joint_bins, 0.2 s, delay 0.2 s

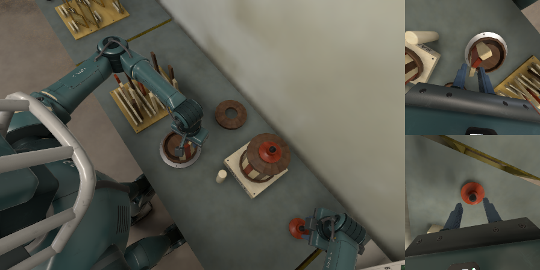R joints 96 46 -124 65 -72 65 -109, 548 -392 74, 0 0 -100, -84 -54 0, 47. L joints 81 28 -86 110 -98 92 -76, 392 65 147, 0 0 -100, -38 92 0, 26. Torso joints 339. Base. Camera 256 -169 871, 24 30 -93, 81 -58 2

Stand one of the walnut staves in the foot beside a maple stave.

128 128 128 128 128 128 128 109 132 145 135 143 136 133 153 61 128 128 128 128
